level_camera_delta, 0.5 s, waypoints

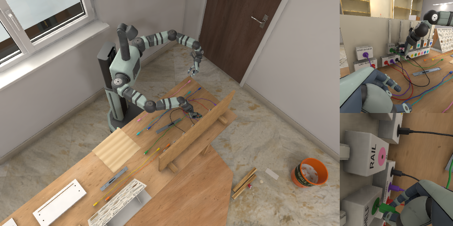R 323 1754 934, 95 31 -2, -31 94 -12, 3, tips 14 28 104, 13 48 105, 6 38 53, -9 36 47. L 248 1693 1306, -68 62 -40, -51 -1 86, 15, tips 12 -20 104, 13 -59 105, 6 -36 62, -8 -34 55. Base. Camera 1892, 4 88 48, 100 -5 0

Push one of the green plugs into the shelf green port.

R506500495498499499497t502513496i502486495m500500500r500499500 L500500500500500500499t500500500i500500500m500500500r500500500 B500500500
